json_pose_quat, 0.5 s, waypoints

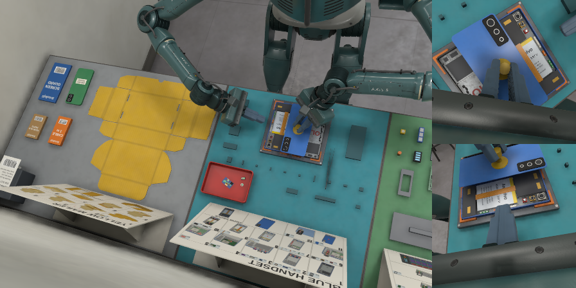R 377 -107 59, 4 82 -57, 100 -5 0, 0. L 385 16 64, 35 -42 -84, -74 -67 3, 14. Base. Camera 830 98 1178, -28 -27 -92, -24 95 -20
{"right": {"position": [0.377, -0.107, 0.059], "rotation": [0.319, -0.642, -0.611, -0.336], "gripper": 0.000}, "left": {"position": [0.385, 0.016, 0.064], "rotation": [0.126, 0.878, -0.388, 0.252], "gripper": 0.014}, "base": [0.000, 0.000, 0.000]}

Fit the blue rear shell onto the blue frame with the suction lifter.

{"left": {"position": [0.375, -0.039, 0.052], "rotation": [0.124, 0.879, -0.383, 0.254], "gripper": 0.000}}
